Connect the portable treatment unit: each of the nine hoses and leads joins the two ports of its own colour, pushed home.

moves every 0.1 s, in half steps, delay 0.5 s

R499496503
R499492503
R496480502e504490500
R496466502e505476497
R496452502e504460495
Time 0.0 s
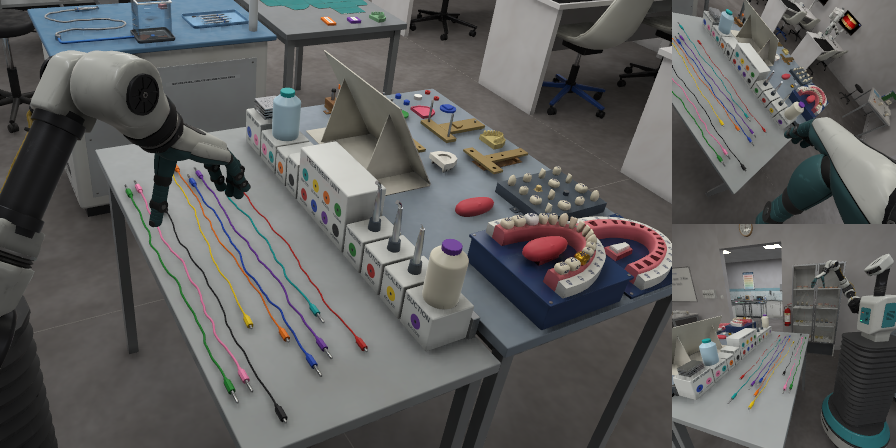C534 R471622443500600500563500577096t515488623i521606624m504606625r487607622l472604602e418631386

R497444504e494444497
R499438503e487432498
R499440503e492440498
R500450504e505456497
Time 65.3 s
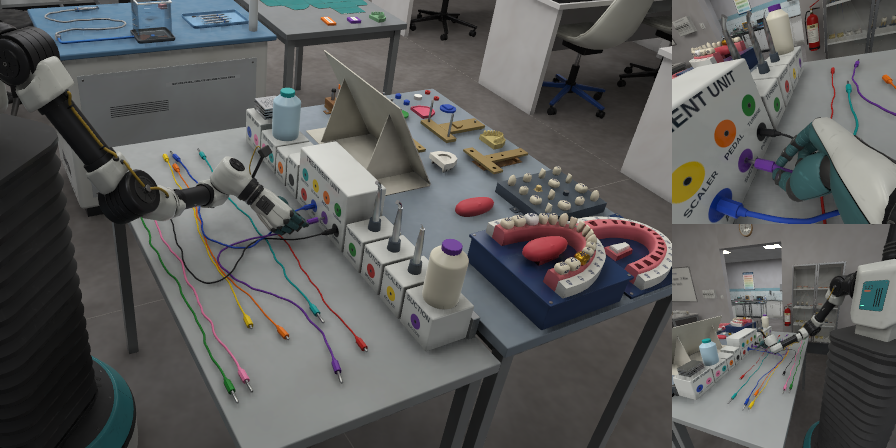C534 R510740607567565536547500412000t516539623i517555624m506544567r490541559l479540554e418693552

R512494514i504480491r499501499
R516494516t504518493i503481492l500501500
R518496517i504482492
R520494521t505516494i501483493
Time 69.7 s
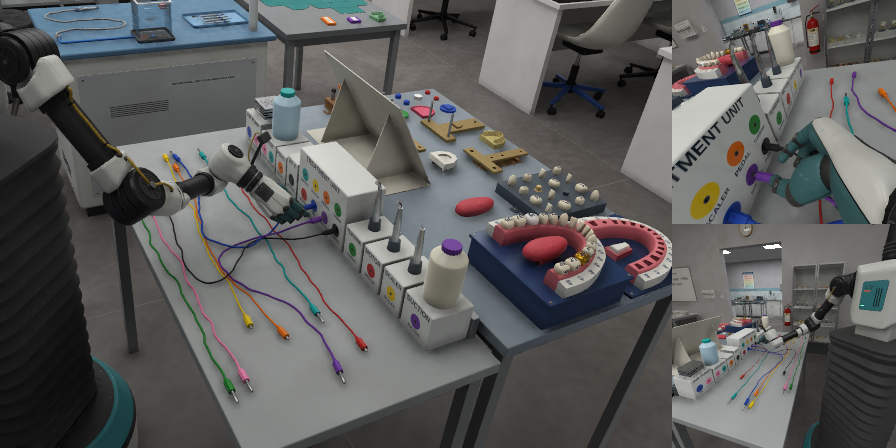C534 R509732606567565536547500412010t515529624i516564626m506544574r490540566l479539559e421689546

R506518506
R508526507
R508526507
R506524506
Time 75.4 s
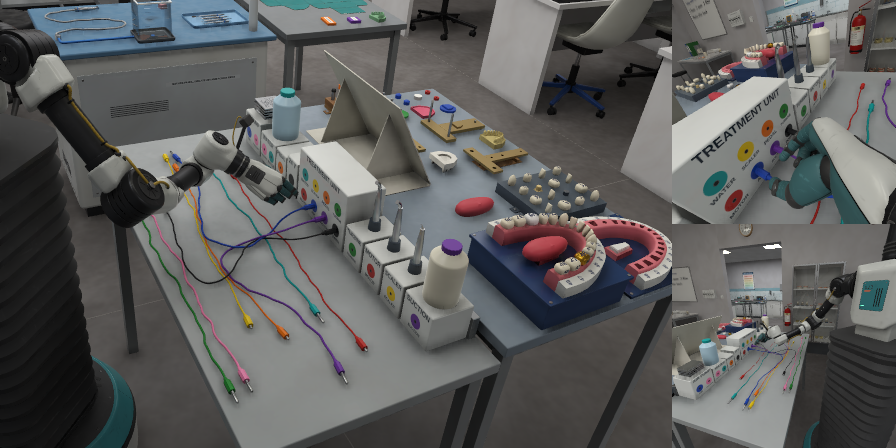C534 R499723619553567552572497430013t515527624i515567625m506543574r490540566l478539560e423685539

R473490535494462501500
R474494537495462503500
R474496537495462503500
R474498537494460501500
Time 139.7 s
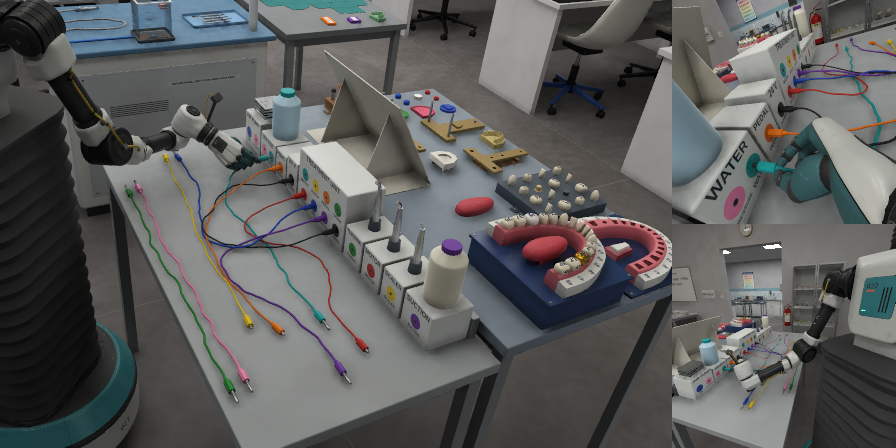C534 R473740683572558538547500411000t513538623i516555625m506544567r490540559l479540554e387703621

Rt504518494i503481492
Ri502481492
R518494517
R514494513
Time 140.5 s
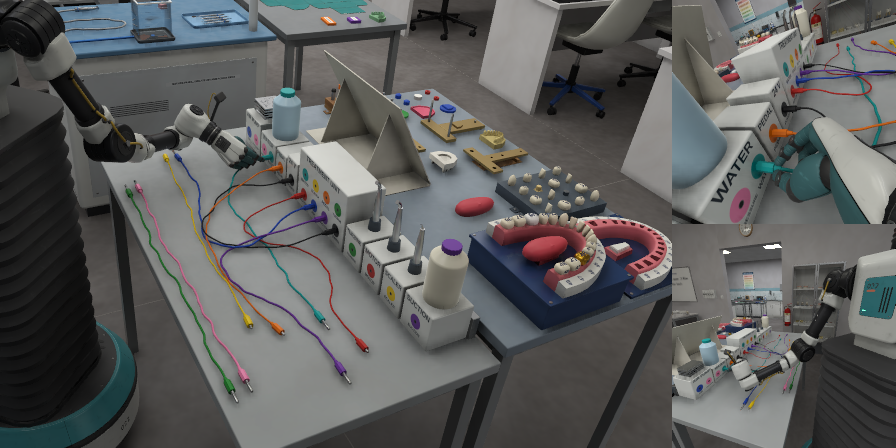C534 R475740684572558537546500411000t515537624i519554625m506545563r490543556l478542551e389702623

R495498498t502500499i500501499m500499504r500498506l501498505
Rt500494500i498508500m500499509
Rt500493500i498509500m500499506l501499506
Rt500494501i498508501r500500502
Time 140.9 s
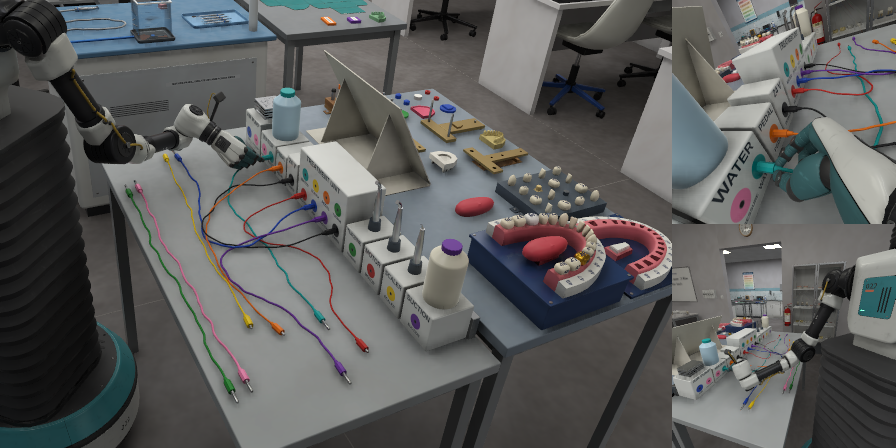C534 R475740684572558538547500412000t514537624i517554625m506545563r490543556l478542551e388703622

R495494498t500494501i499506501m500500502r500500502l500499503
R479482495m500500502r500500502l500500502
R462470493496500502500t500498500i500502500m500500502r500500502
R458466493489496508500m500500502r500500502
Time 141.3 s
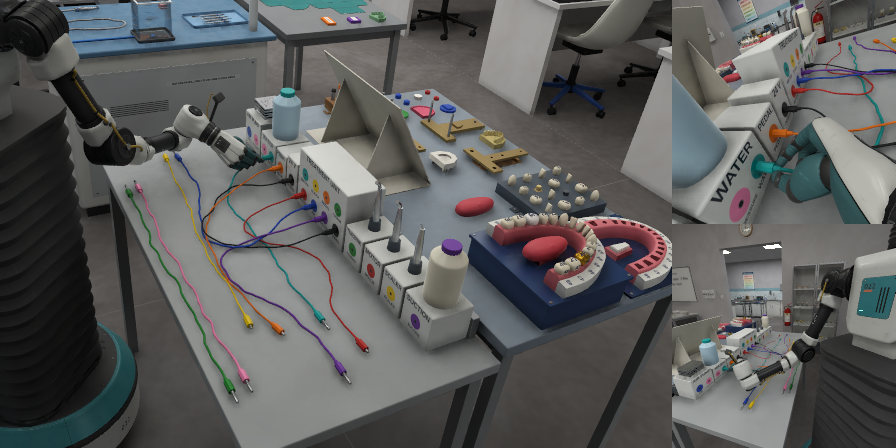C534 R475740684572557539547500412000t515535624i516557625m507544567r490541561l478540555e388703621

R462472498479492516500
R471478502473488522500
R477484503472486524500
R481486503472484524500
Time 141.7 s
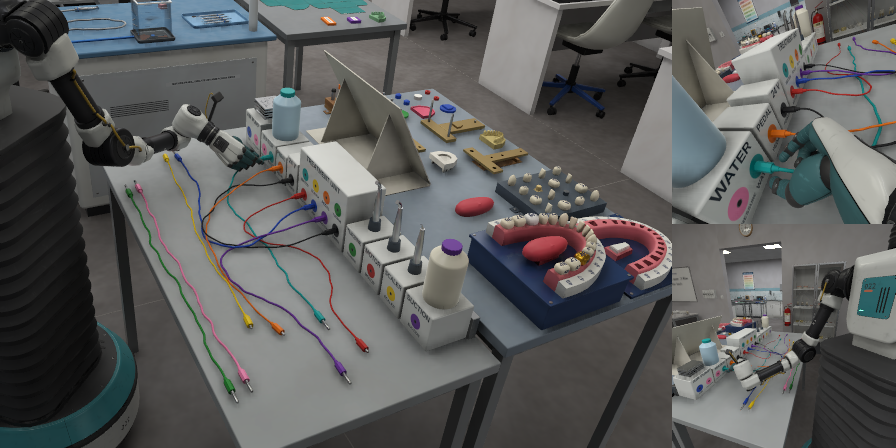C534 R473739683572558539547500412012t515528625i515566626m507544572r490541564l478539559e387704620

R484488504472484524500
R484488504474482523500
R484488504475482525500
R486490503477482524500
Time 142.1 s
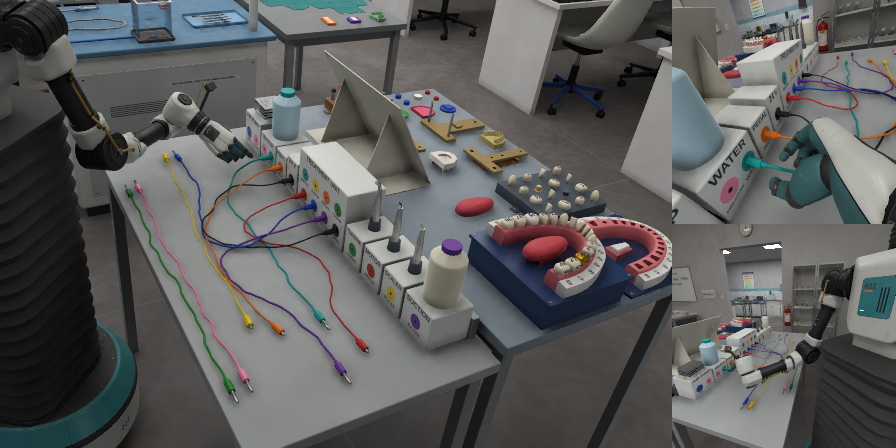C534 R465734682564569534552494415013t515527624i515566625m507544574r490541565l478539560e384705618

R489490504477480524500
R489492504477478524500
R489492504479478525500
R488492502479478525500
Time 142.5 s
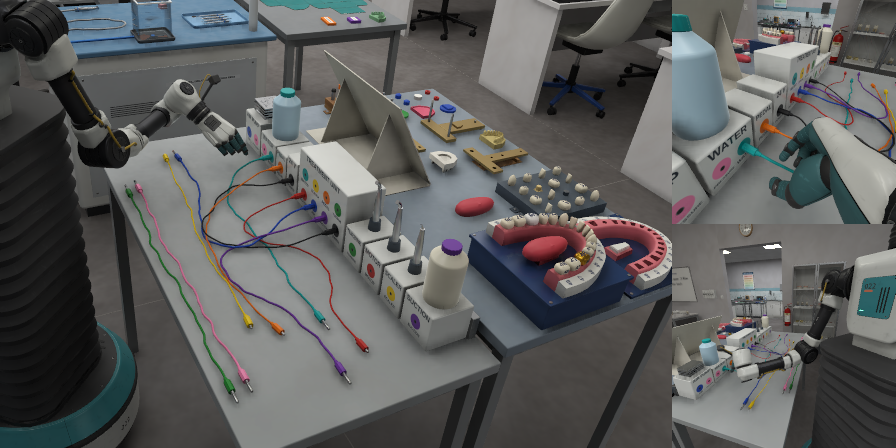C534 R461733683547585526564488424013t515527624i515566625m507544574r490541565l478539560e385704620

R489492504479476525500
R489494504481474524500
R489494504483474523500
R489494504483474523500
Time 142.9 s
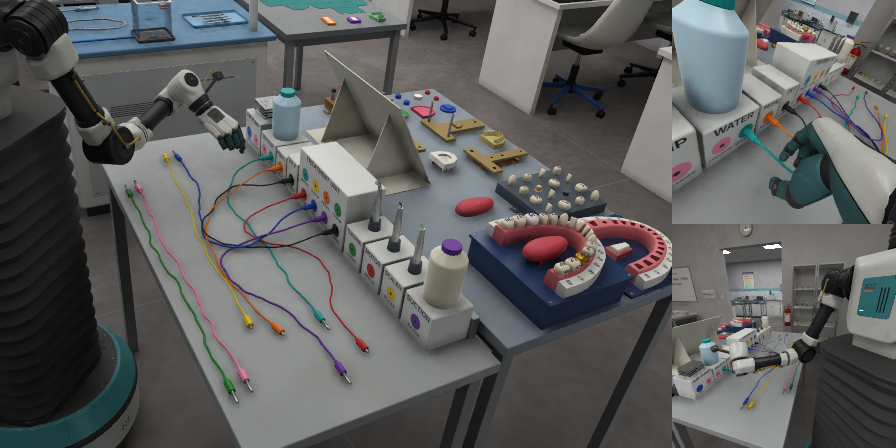C534 R458732683528595515576488436013t515527624i515566625m507544574r490541565l478539560e387703622

R489494504483474523500
R489494504486474524500
R489494504486472524500
R489494504487470523500
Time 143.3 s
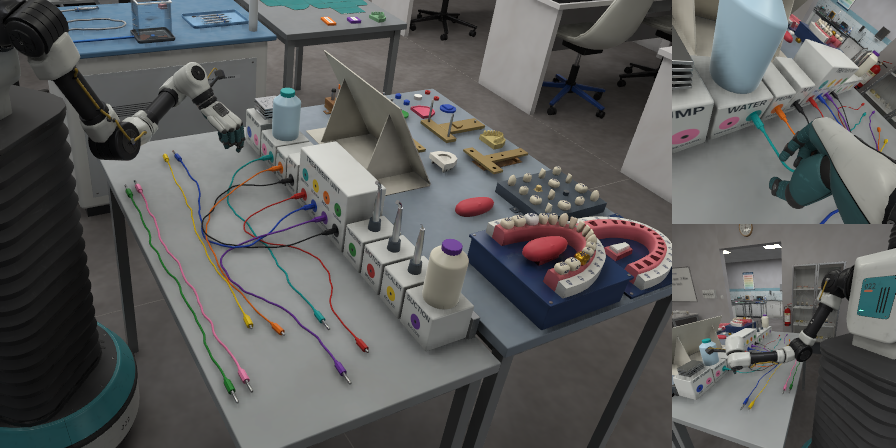C534 R455732684508600504587495452013t515527624i515566625m507544574r490541565l478539560e390701625

R489496504487470523500
R490496503489470522500
R490496503489470522500
R489496504491470521500
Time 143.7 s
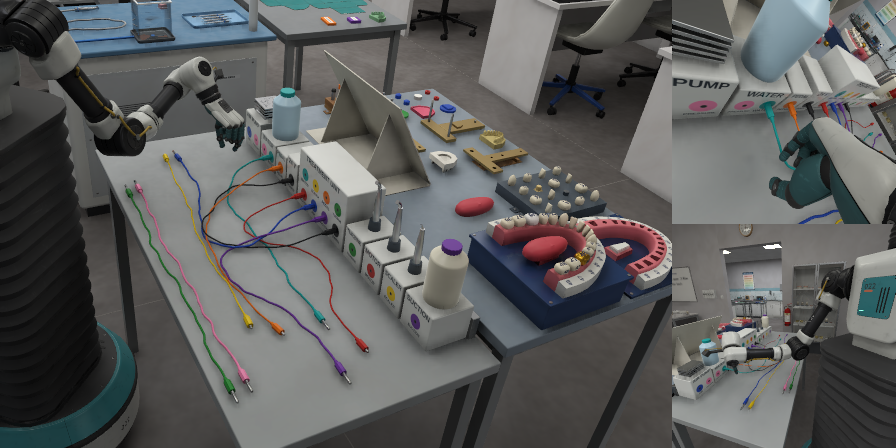C534 R453731684492599493595505469013t515527624i515566625m507544574r490541565l478539560e393699627

R487496505492470523500
R489496504494468522500
R489496504494468522500
R489496504494466519500
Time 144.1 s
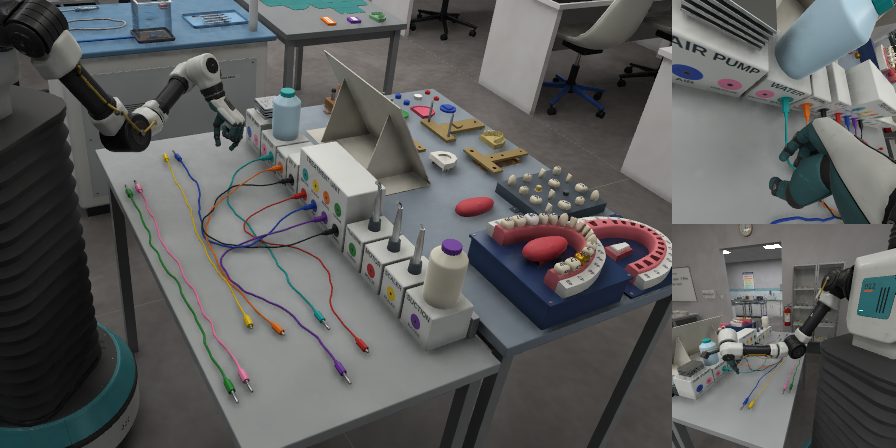C534 R450731684477595479597521491013t515527624i515566625m507544574r490541565l478539560e397697630

R489496504495466521500
R489496504497466520500
R488498502497468520500
R486498503497468520500
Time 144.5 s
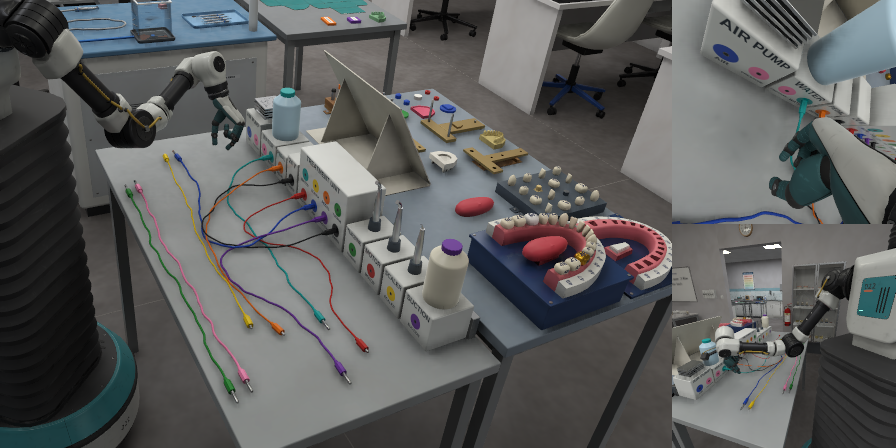C534 R448731685470590468593535509013t515527624i515566625m507544574r490541565l478539560e399695631

R486496503499466519500
R488496502501466518500
R488496502501466518500
R488496502501466518500
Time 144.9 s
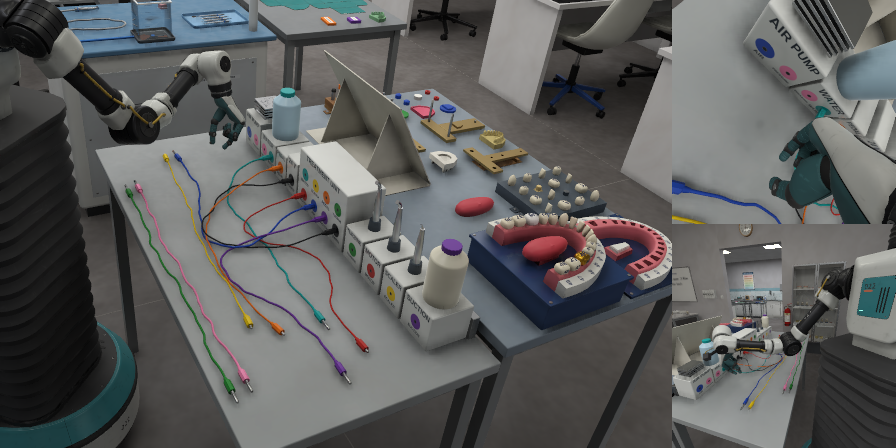C534 R446730686466584457583549529013t515527624i515566625m507544574r490541565l478539560e401694633

R486496503502466517500
R486498503504464516500
R488496502504464516500
R487496500504464516500
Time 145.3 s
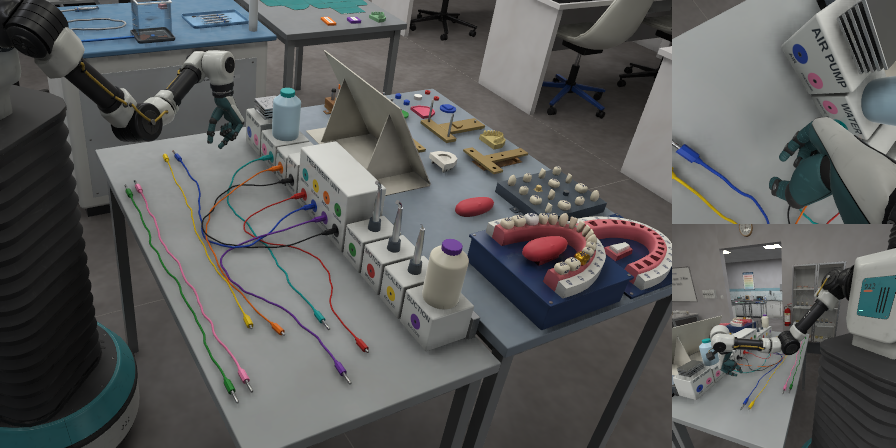C534 R443730686467578446563561548013t515527624i515566625m507544574r490541565l478539560e402692634

R487496500507466517500
R486496503507466517500
R486496503509464516500
R485496501508464514500
